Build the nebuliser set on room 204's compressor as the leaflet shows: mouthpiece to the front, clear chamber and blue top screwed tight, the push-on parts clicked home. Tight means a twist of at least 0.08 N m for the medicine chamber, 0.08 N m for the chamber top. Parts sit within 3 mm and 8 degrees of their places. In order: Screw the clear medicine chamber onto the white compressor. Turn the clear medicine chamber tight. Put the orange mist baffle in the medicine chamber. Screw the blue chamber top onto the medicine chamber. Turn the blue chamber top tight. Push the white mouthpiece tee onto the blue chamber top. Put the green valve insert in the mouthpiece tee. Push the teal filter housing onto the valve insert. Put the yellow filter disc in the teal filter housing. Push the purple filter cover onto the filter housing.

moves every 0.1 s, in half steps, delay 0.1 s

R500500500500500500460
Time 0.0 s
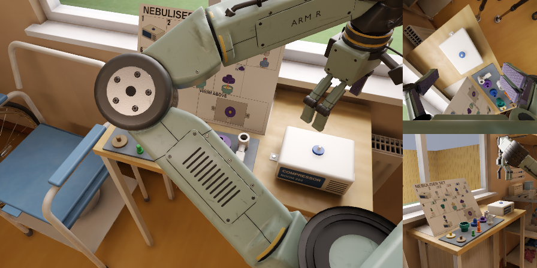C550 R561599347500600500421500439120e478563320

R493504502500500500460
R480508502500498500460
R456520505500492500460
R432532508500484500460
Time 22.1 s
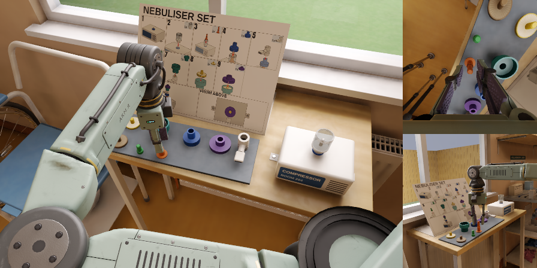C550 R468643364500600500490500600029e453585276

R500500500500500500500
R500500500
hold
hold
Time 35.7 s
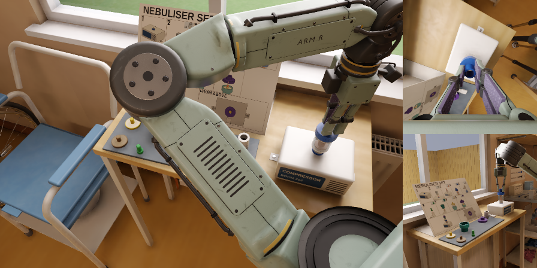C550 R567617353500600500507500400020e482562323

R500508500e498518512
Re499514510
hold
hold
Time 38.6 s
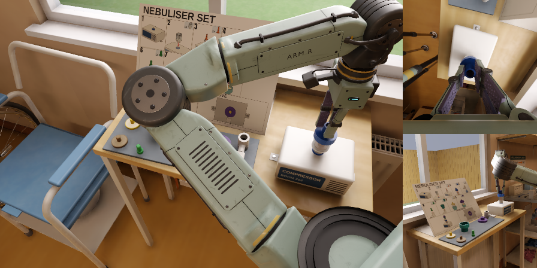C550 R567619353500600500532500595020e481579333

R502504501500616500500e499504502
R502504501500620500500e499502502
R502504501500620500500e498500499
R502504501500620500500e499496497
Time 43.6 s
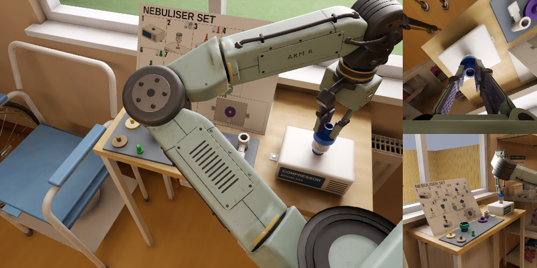C550 R567619353500600500457500590020e481579333

R502500501500624500500e503506505
R502500501500622500500e500500500
R502500501500622500500e499492496
R502500501500622500500e500500500
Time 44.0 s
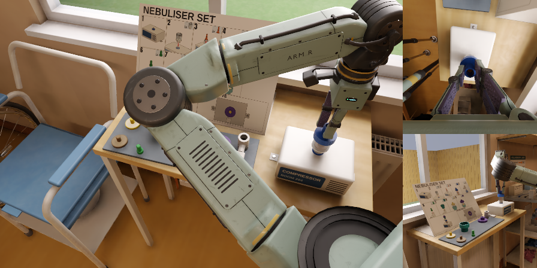C550 R567619353500600500541500591020e481579333

R502500501500624500500e500500500
R502500501500622500500e500502500
R502500501500622500500e499504502
R502500501500622500500e500498500
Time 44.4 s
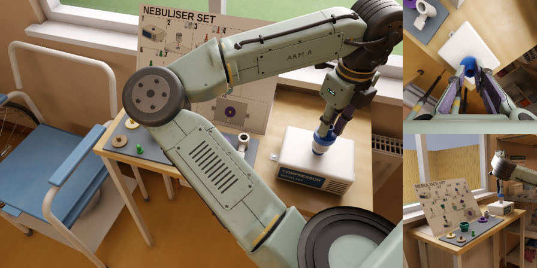C550 R567620353500600500593500537020e481579333

R502500501500622500500e501502503
R502500501500624500500e501504503
R502500501500618500500e503518509
R502500501500600500500e503502503
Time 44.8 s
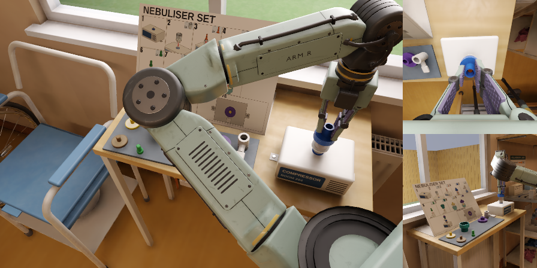C550 R567620353500600500583500444020e481581334

R503500499500576500500e502498501
R503500499500544500500
hold
R501500498498504499500
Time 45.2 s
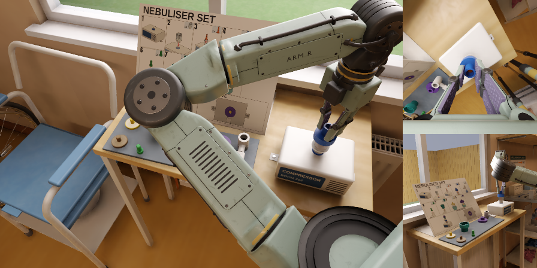C550 R567620353500600501550501413020e481581334

hold
hold
R501500498500500500515
hold
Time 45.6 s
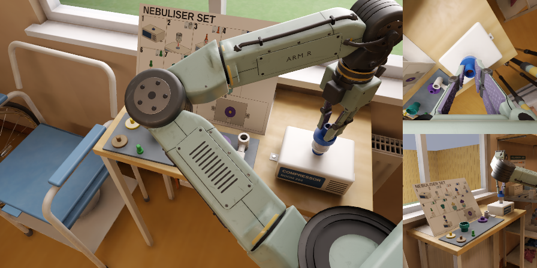C550 R567620353500600500549500413020e481581334

hold
hold
R500498500
R500488500
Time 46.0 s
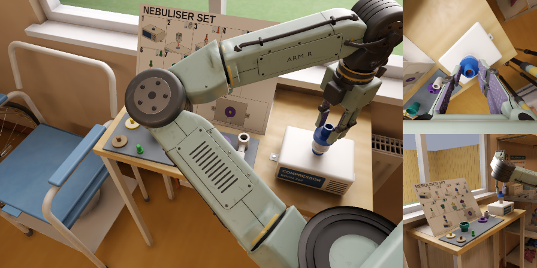C550 R567620353500600500549500413035e481581334

R500472500500500500511
R497452501
R492438504e505470491
R472454510500494500500
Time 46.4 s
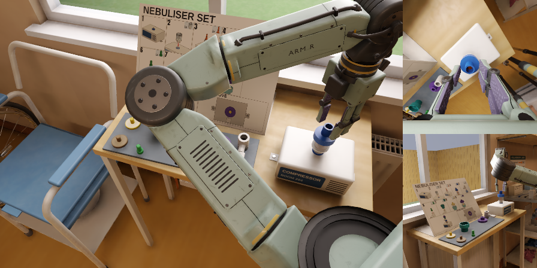C550 R567613353500600500549500413046e482577334

R447478517500486500500
R425516525503470499500
R413540531504456499500e437528440
R411556531505448497500e434532431
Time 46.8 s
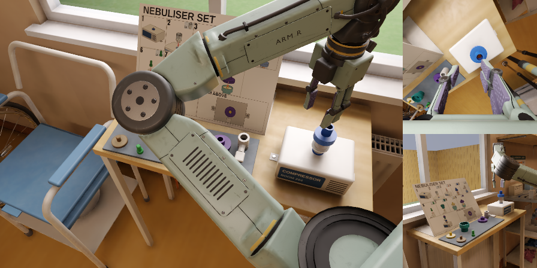C550 R555610357501600502561501421046e473580325

R411558529505448497500e443526430
R413562529505448497500e448506419
R415562530503448497500e456502421
R423558526503454497500e465512437
